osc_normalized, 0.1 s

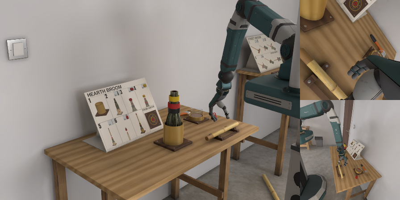R 505 -118 94, -36 -21 -91, 90 16 -40, 65, tips 15 6 125, 21 87 125, 4 87 125. Base. Camera -625 1170 719, 77 -56 -30, -59 -81 0

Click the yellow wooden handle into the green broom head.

[-0.001, -0.001, -0.006, 0.000, 0.000, 0.000, -0.36, 0.000, 0.000, 0.000, 0.000, 0.000, 0.000, 0.000, 0.000, 0.000, 0.000, 0.000, 0.000]
